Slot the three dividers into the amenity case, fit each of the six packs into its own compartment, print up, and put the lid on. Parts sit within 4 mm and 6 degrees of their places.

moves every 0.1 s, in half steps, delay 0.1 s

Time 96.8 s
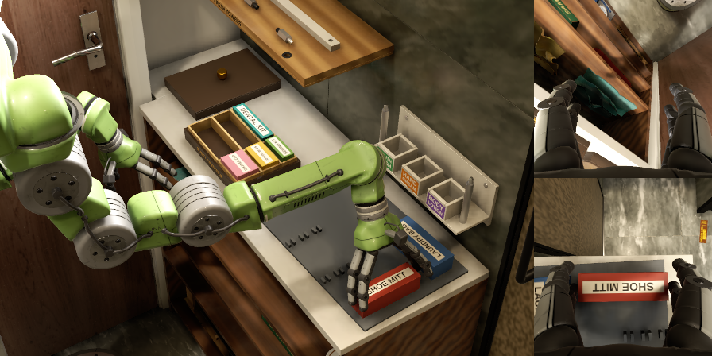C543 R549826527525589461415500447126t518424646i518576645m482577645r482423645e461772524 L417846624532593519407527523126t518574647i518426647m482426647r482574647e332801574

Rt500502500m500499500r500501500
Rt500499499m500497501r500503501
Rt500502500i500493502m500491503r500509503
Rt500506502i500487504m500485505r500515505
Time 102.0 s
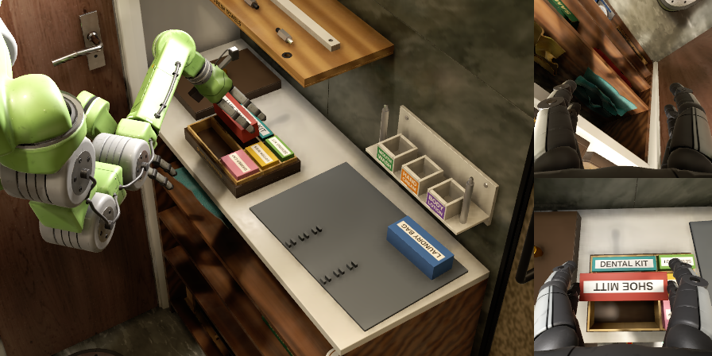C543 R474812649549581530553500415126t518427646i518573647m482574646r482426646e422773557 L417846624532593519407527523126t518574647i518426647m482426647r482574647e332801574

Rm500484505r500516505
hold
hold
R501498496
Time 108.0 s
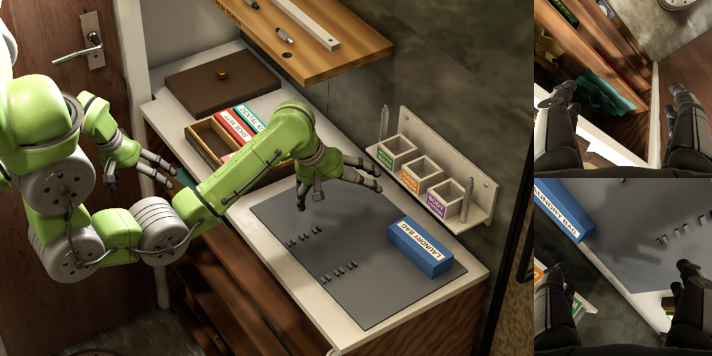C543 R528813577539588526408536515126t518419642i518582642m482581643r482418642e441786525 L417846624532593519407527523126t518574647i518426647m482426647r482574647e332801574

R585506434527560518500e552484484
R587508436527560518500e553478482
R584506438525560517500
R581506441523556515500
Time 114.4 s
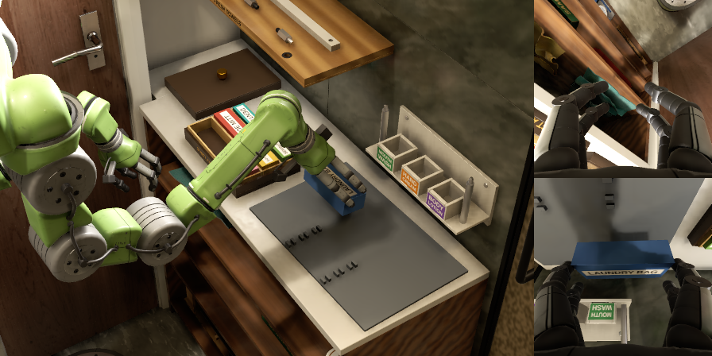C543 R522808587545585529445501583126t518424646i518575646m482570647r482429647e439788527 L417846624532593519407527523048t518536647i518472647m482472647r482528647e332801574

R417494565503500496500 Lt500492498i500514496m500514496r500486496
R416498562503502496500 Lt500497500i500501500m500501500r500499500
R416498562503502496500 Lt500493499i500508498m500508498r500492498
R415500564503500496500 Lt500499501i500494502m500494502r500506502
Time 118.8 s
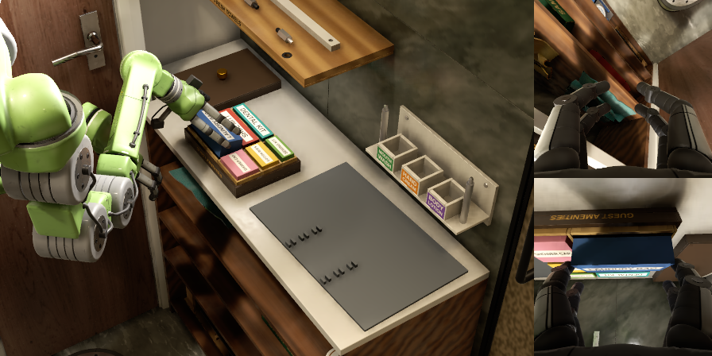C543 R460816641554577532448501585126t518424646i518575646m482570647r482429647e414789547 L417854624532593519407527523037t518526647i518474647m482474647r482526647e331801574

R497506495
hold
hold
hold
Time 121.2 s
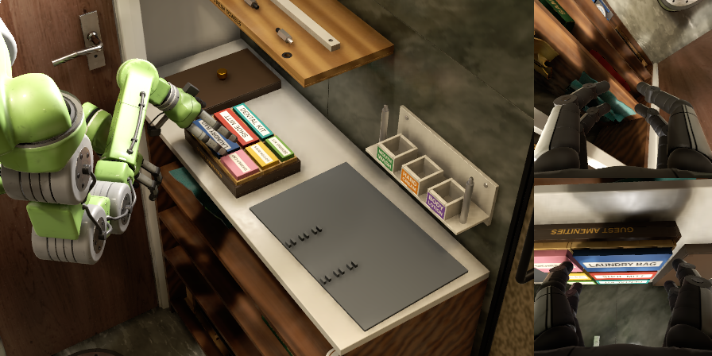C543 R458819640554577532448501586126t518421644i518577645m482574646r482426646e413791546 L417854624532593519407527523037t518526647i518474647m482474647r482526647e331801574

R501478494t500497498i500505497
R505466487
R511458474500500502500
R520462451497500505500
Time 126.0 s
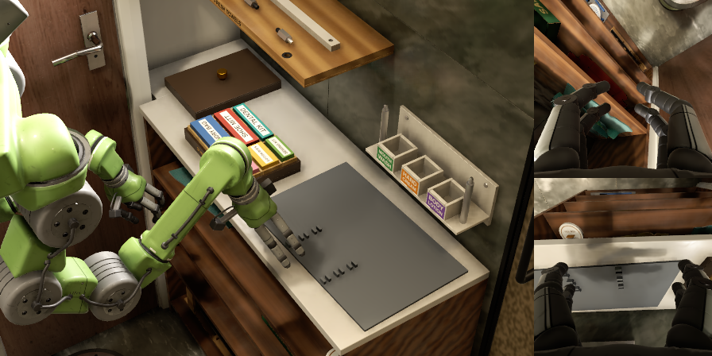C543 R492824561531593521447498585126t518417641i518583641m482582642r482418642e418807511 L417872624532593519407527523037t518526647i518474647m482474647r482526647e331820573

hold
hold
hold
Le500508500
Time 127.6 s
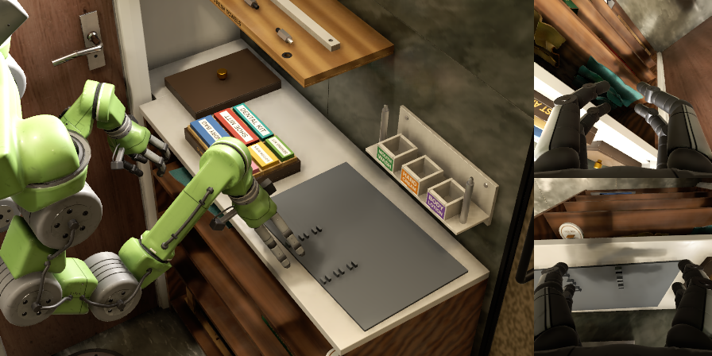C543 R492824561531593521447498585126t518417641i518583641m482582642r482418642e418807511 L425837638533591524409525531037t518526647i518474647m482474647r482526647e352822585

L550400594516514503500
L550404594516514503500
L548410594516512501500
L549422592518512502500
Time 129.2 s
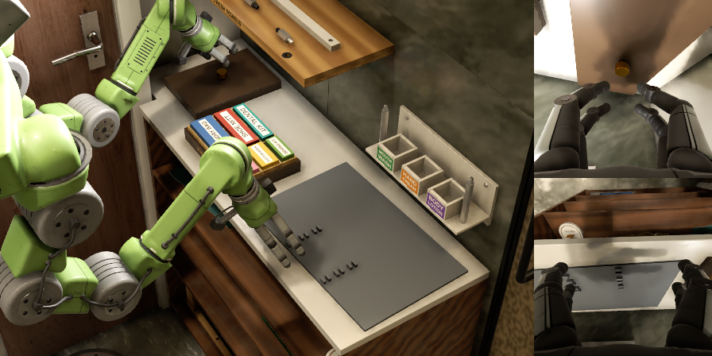C543 R492824561531593521447498585126t518417641i518583641m482582642r482418642e418807511 L460813702536581546422500562037t518526647i518474647m482474647r482526647e393805626

hold
hold
hold
L502506500
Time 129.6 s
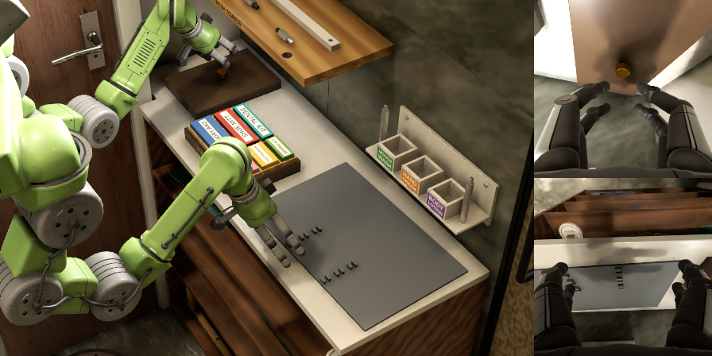C543 R492824561531593521447498585126t518417641i518583641m482582642r482418642e418807511 L460814702536581546422500562037t518526647i518474647m482474647r482526647e393805626

L505514505
L510524510
L510532510
L509536508
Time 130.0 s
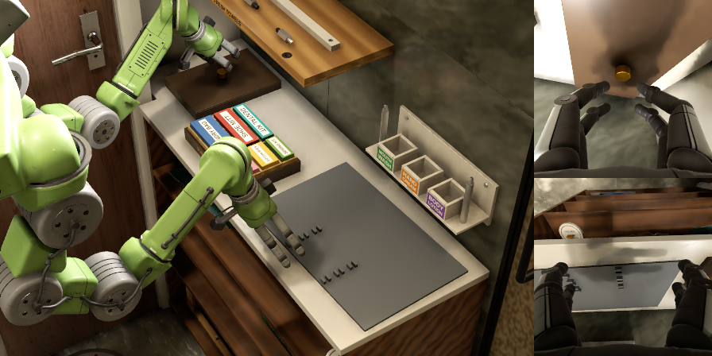C543 R492824561531593521447498585126t518417641i518583641m482582642r482418642e418807511 L462818704536581546422500562037t518526647i518474647m482474647r482526647e393806626

L504536503
L500528500
L498520498
hold
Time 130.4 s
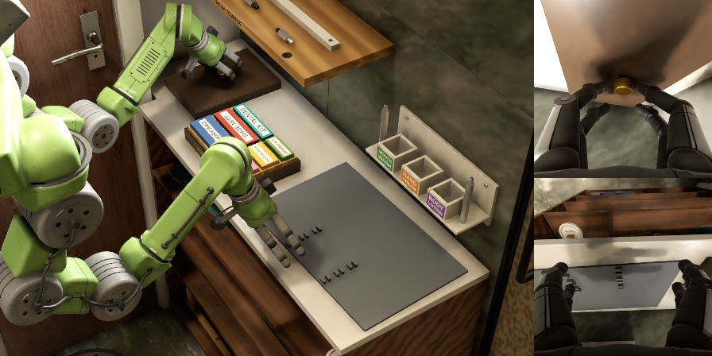C543 R492824561531593521447498585126t518417641i518583641m482582642r482418642e418807511 L463825705536581546422500562037t518526647i518474647m482474647r482526647e393808626

hold
hold
Lt500494500i500506500m500505500r500495500
hold
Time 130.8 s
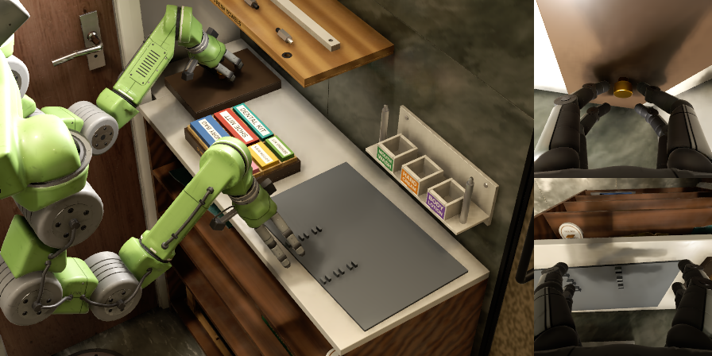C543 R492824561531593521447498585126t518417641i518583641m482582642r482418642e418807511 L463826705537581546422500562035t518525647i518474647m482474647r482526647e392809625

Lt500494500i500506500m500505500r500495500
Lt500494500i500506500m500505500r500495500
Lt500494500i500506500m500505500r500495500
Lt500499500i500501500m500505500r500495500
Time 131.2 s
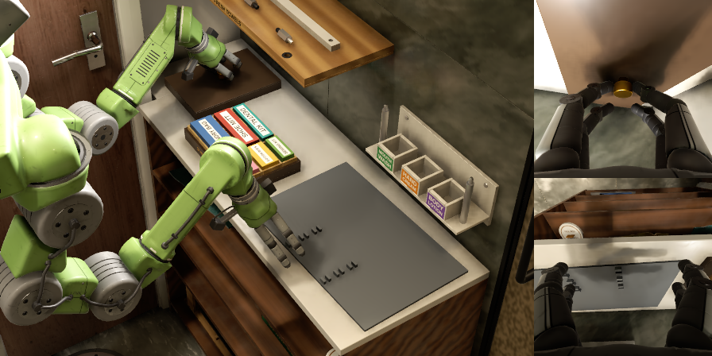C543 R492824561531593521447498585126t518417641i518583641m482582642r482418642e418807511 L463826705537581546422500562023t518519647i518480647m482480647r482520647e392809625

Lt500500499i500501499m500505500r500495500
Lm500505500r500495500
Lm500505500r500494500
Lm500506500r500494500
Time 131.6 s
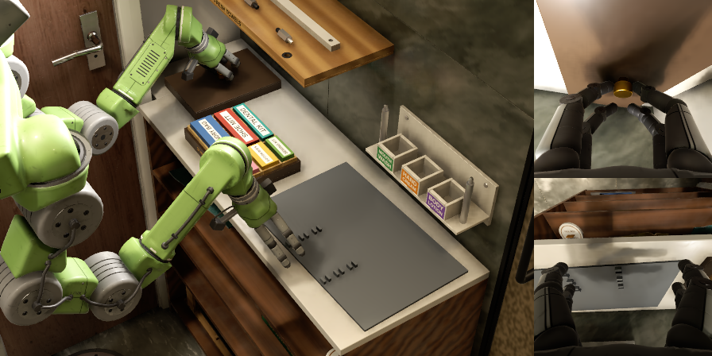C543 R492824561531593521447498585126t518417641i518583641m482582642r482418642e418807511 L463826705537581546422500562024t518520647i518480647m482486647r482514647e392809625

Lm500506500r500494500
Lm500506500r500494500
Lm500506500r500494500
Lt500493498i500510497m500509496r500491496
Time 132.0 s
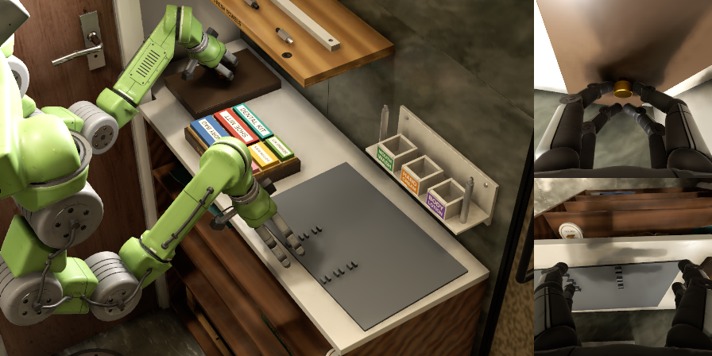C543 R492824561531593521447498585126t518417641i518583641m482582642r482418642e418807511 L463826705537581546422500562024t518520647i518480647m482492647r482508647e392809625

Lt500481492i500527488m500524485r500476485
Lt500471485i500541476m500536472r500464472
Lt500469483i500543472m500538469r500462469
L498498498t500469483i500543472m500538470r500462470
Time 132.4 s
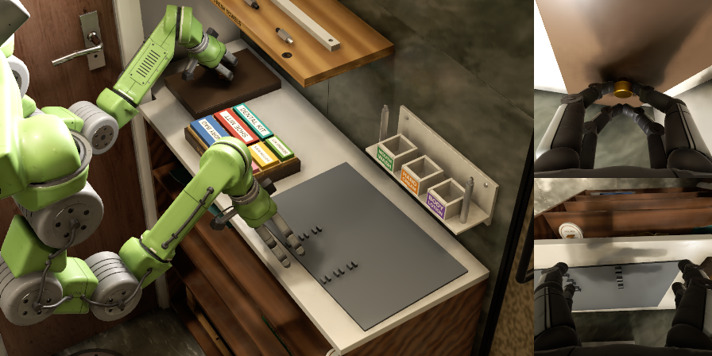C543 R492824561531593521447498585126t518417641i518583641m482582642r482418642e418807511 L463826705537581546422500562019t518517646i518482646m482495645r482504645e392809625

L498494498
L498488498
L498480498
L498476498
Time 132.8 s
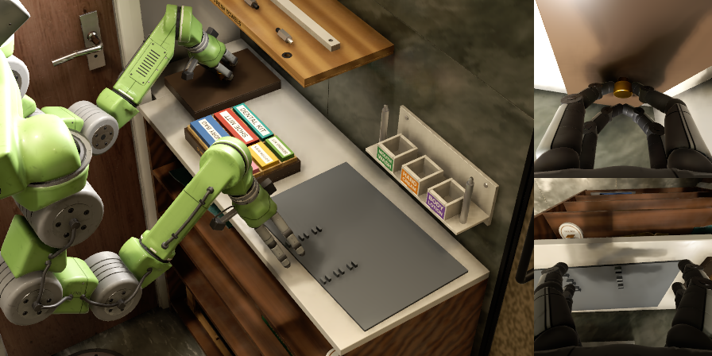C543 R492824561531593521447498585126t518417641i518583641m482582642r482418642e418807511 L463825705537581546422500562019t519517646i518482646m482495645r482504645e392808625

L498480498
L498486498
hold
hold
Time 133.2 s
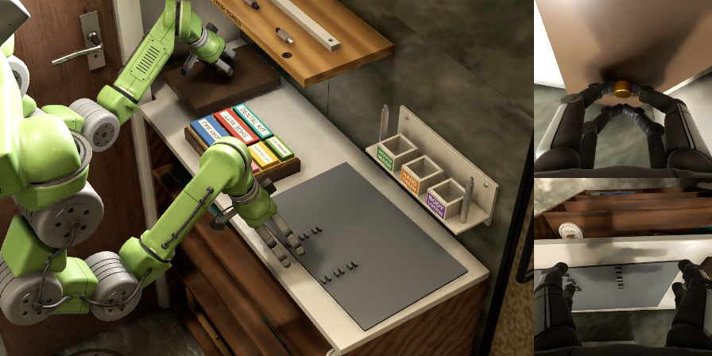C543 R492824561531593521447498585126t518417641i518583641m482582642r482418642e418807511 L463822705537581546422500562019t519517646i518482646m482495645r482504645e393807626

hold
hold
hold
L499494496
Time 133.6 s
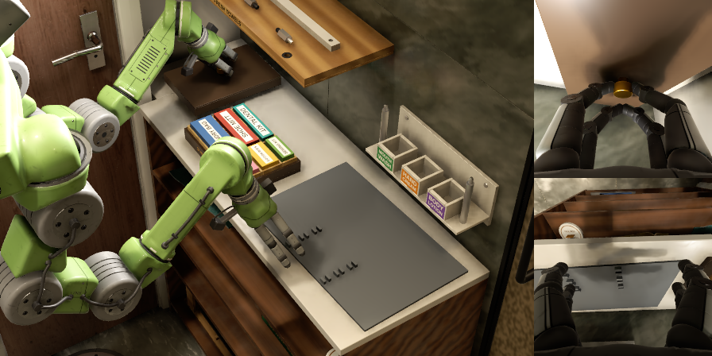C543 R492824561531593521447498585126t518417641i518583641m482582642r482418642e418807511 L463822705537581546422500562019t519517646i518482646m482495645r482504645e393807626

hold
hold
hold
L498488498
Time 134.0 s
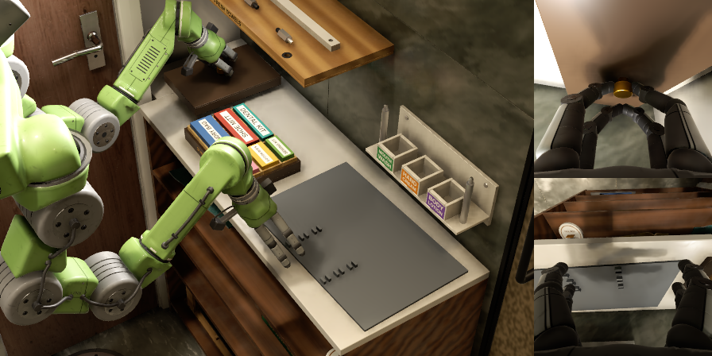C543 R492824561531593521447498585126t518417641i518583641m482582642r482418642e418807511 L463822704537581546422500562019t519517646i518482646m482495645r482504645e393807626

L498476498
L500454490500506500500
L502438480500512500500
L506436458502526500500
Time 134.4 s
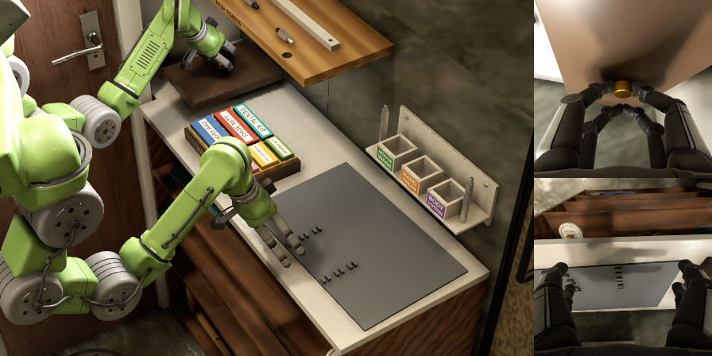C543 R492824562531593521447498585126t518417641i518583641m482582642r482418642e418807511 L463816703538581545423500564019t519517646i518482646m482495645r482504645e394806627

L513448435500542500500
L520466414500558500500
L522480402500566500500
L524488395500570500500
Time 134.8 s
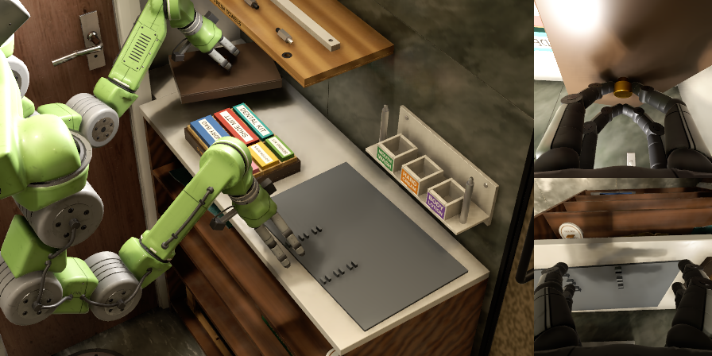C543 R492824561531593521447498585126t518417641i518583641m482582642r482418642e418807511 L467807686552581528454499589019t519517646i518482646m482495645r482504645e393804625

L522492394498570502500
L522496394498572502500
L522500392498572500500
L522502392498572500500
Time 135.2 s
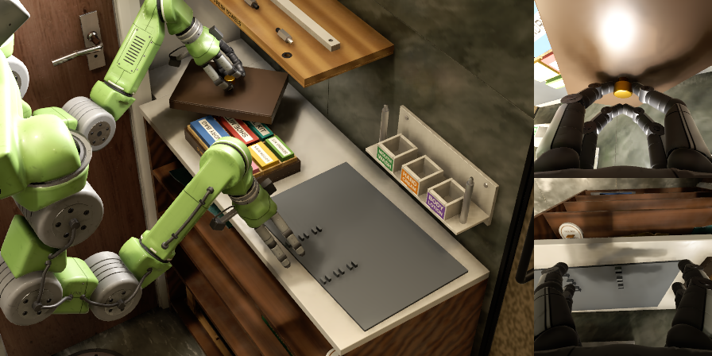C543 R492824561531593521447498585126t518417641i518583641m482582642r482418642e418807511 L472807663559581499503500600019t519517646i518482646m482495645r482504645e392804622

L521504396500570500500
L518506400500568500500
L517508407498562500500
L512510429498548502500
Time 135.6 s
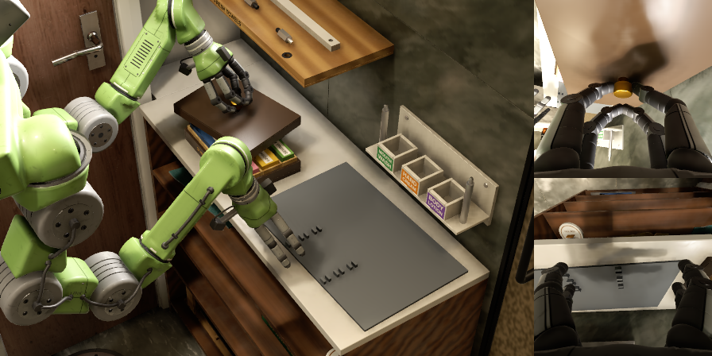C543 R492824561531593521447498585126t518417641i518583641m482582642r482418642e418807511 L475808644553581475544499590019t519517646i518482646m482495645r482504645e394802620

L508508453500532500500
L501508476500516500500
L498508489
hold
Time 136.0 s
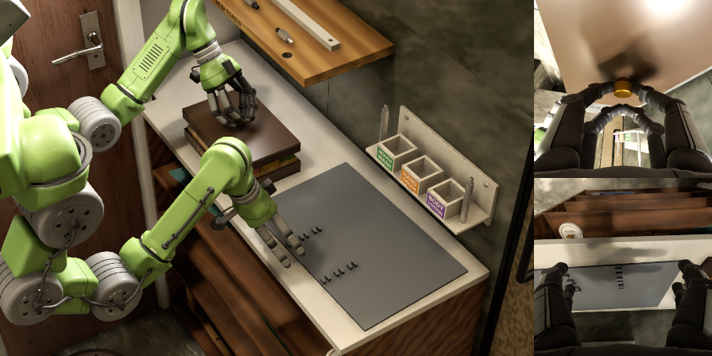C543 R492824561531593521447498585126t518417641i518583641m482582642r482418642e418807511 L477810636546581464561500579019t519517646i518482646m482495645r482504645e396801618

L498500500500500500500
L498498500
hold
hold
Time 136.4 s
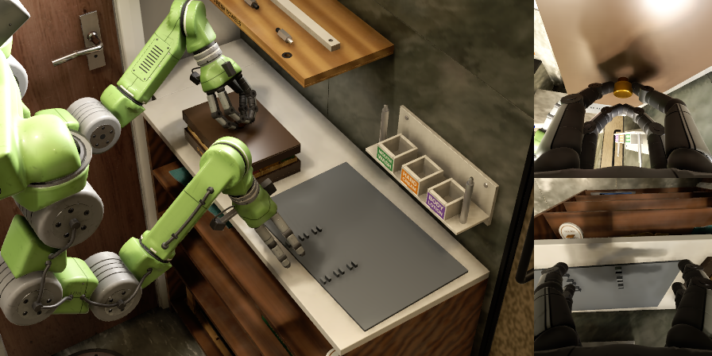C543 R492824561531593521447498585126t518417641i518583641m482582642r482418642e418807511 L477811636546581464561500579019t519517646i518482646m482495645r482504645e396801618

L498502500
L500508500
L500512500
L498512502
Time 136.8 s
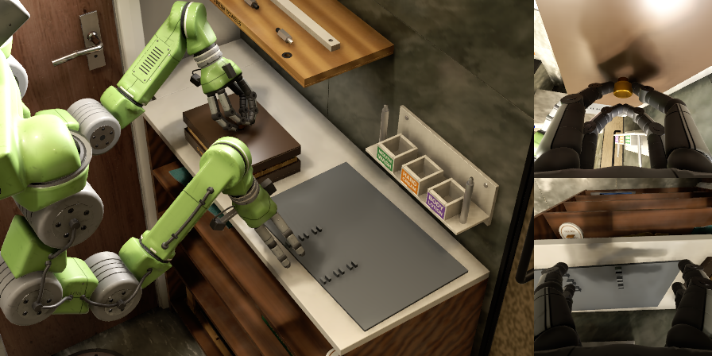C543 R492824561531593521447498585126t518417641i518583641m482582642r482418642e418807511 L477813636546581464561500579019t519517646i518482646m482495645r482504645e396802618

L498512500
L498510500
L498508498
L496508499
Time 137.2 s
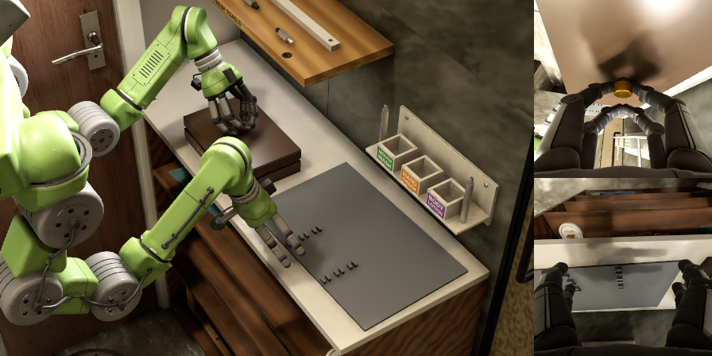C543 R492824561531593521447498585126t518417641i518583641m482582642r482418642e418807511 L477816636546581464561500579019t519517646i518482646m482495645r482504645e395803618

L498506500
L498506500
L498504498
L498504498
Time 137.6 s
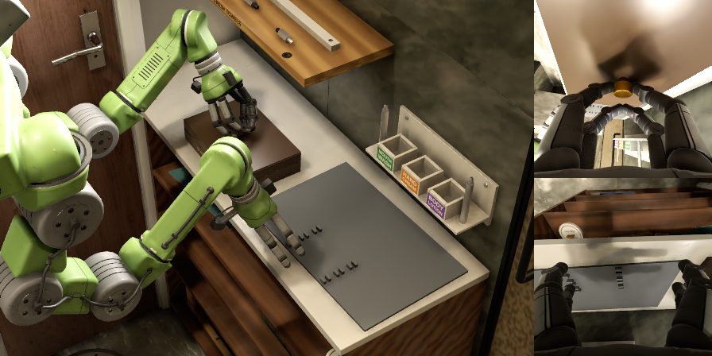C543 R492824561531593521447498585126t518417641i518583641m482582642r482418642e418807511 L477818636546581464561500579019t519517646i518482646m482495645r482504645e394804617

hold
hold
hold
Lt500484494i500524490m500522488r500478488
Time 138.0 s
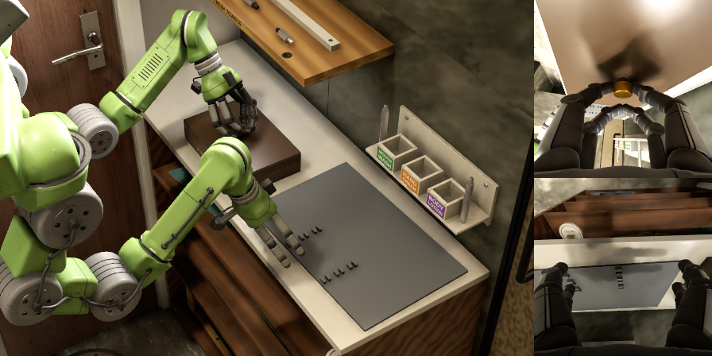C543 R492824561531593521447498585126t518417641i518583641m482582642r482418642e418807511 L477818636546581464561500579019t518517646i518482646m482495645r482504645e394804617

Lt500501500i500501500m500501500r500499500
Li500499500m500499500r500501500
Lt500501500i500499500
Lt500501500i500499500m500499499r500501499
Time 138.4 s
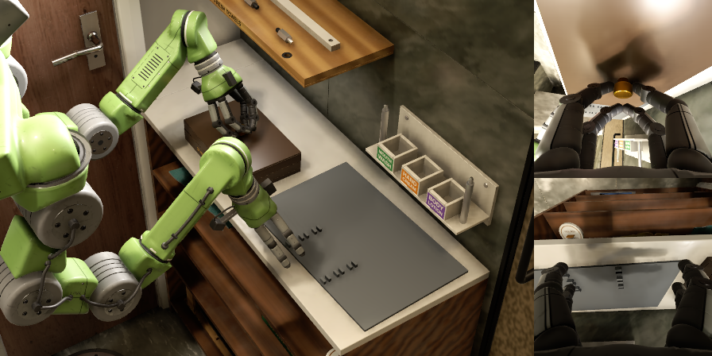C543 R492824561531593521447498585126t518417641i518583641m482582642r482418642e418807511 L477818636546581464561500579023t518519646i518480647m482493646r482507646e395804617

Lt500502500i500498500m500498500r500502500
Lt500509500i500492500m500487500r500513500
L498498498t500510500i500489500m500483501r500517501
L498490498i500488500m500485501r500515501
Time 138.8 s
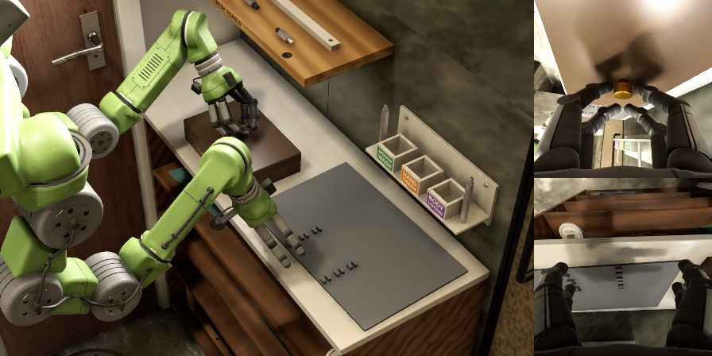C543 R492824561531593521447498585126t518417641i518583641m482582642r482418642e418807511 L477818636546581464561500579032t518525646i518477646m482487646r482513646e394804617

L498478500t500503500i500491500r500509500
L498460500t500499500i500499500m500496500r500504500
L498452500t500502500i500499500m500493500r500507500
L494464499502500500500t500508500i500495500m500488500r500512500
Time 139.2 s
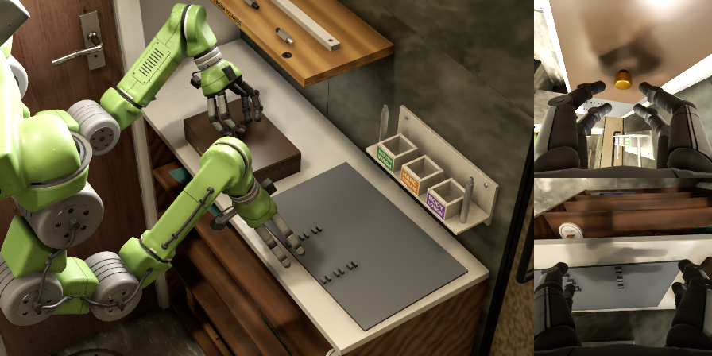C543 R492824561531593521447498585126t518417641i518583641m482582642r482418642e418807511 L477811636546581464561500579046t518529646i518468646m482474647r482526646e396801618

L486486497504500503500i500494500m500488500r500512500
L473500494509498504500
L460506494515496505500
L445512489521496506500
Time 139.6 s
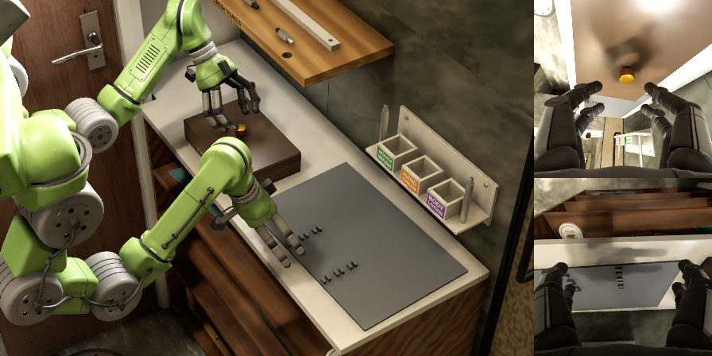C543 R492824561531593521447498585126t518417641i518583641m482582642r482418642e418807511 L473810636545584469560497580059t518537646i518463646m482463647r482537646e395800617

L436514483523496507500
L428518475523496507500
L420522470525496509500
Re502502500 L412526462525496509500e416508430
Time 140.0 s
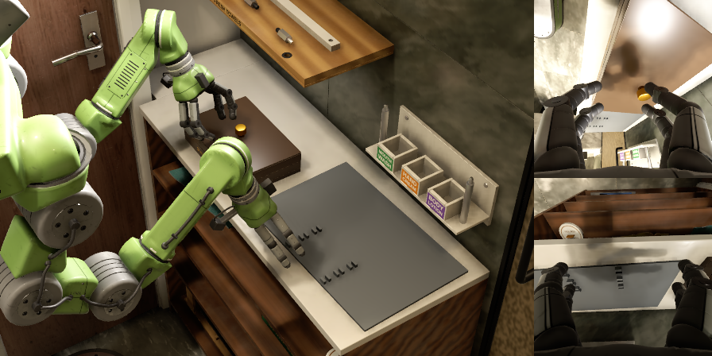C543 R492824561531593521447498585126t518417641i518583641m482582642r482418642e418807511 L459814633543589485558486581059t518537646i518462646m482462647r482537646e384804608

L406528452525496509500e405512426
Re500496500 L397532442523496509500e395518424
L394534438523496509500e386520428
Re500498500 L401530443521498508500e390516441
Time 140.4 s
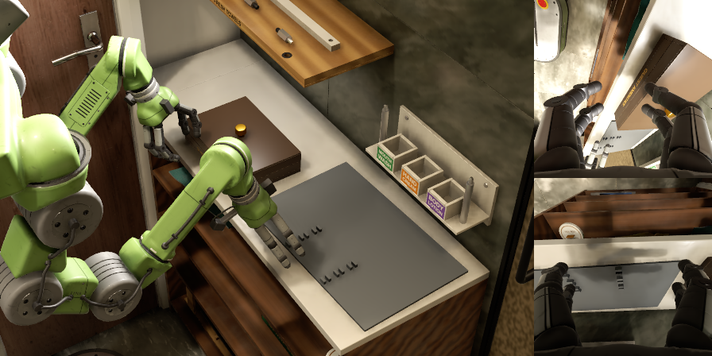C543 R492824561531593521447498585126t518417641i518583641m482582642r482418642e418807511 L439820623538592502556475579059t518537646i518462646m482462647r482537646e364807593

L418526451517498508500
L446518466509498504500
L471510482504500503500
L489506494
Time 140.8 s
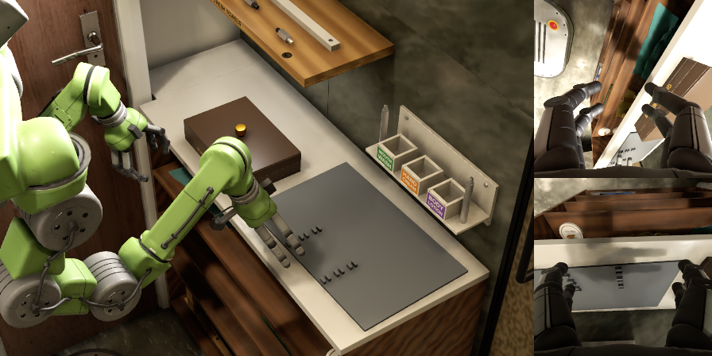C543 R492824561531593521447498585126t518417641i518583641m482582642r482418642e418807511 L423824615535593513555468577059t518537646i518462646m482462647r482537646e343810584

hold
hold
hold
hold
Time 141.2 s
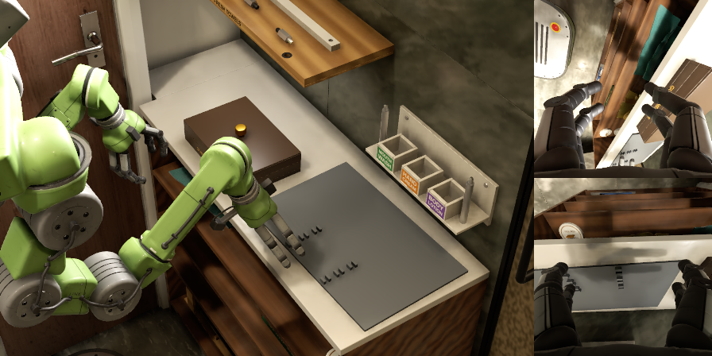C543 R492824561531593521447498585126t518417641i518583641m482582642r482418642e418807511 L423825615535593513556469577059t518537646i518462646m482462647r482537646e343810584

hold
hold
L500502500
hold
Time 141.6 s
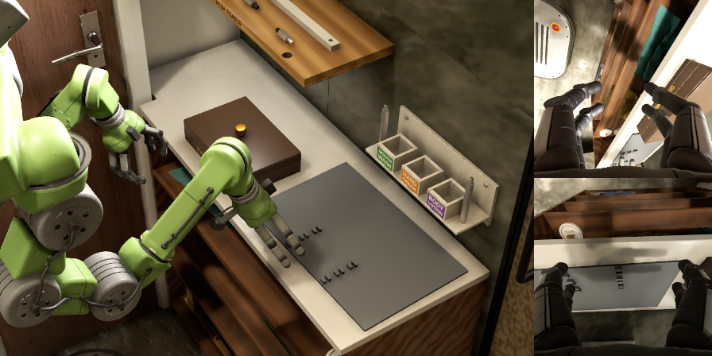C543 R492824561531593521447498585126t518417641i518583641m482582642r482418642e418807511 L423825615535593513556469577059t518537646i518462646m482462647r482537646e343810584

L498500500
hold
hold
hold
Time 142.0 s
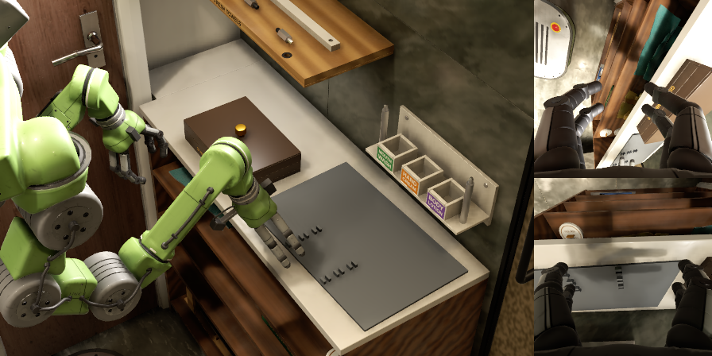C543 R492824561531593521447498585126t518417641i518583641m482582642r482418642e418807511 L423825615535593513556469577059t518537646i518462646m482462647r482537646e343810583

hold
hold
hold
hold
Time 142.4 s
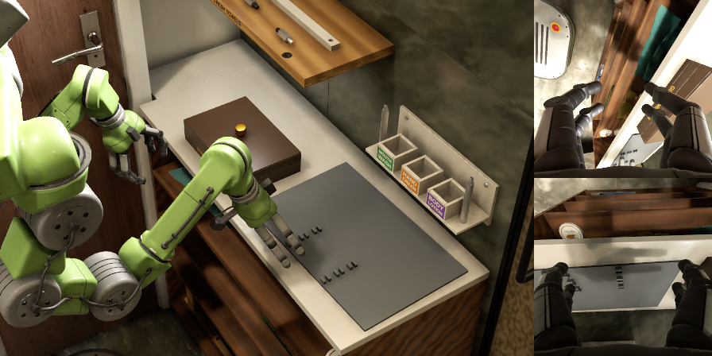C543 R492824561531593521447498585126t518417641i518583641m482582642r482418642e418807511 L423825615535593513556469577059t518537646i518462646m482462647r482537646e343810583

hold
hold
hold
hold
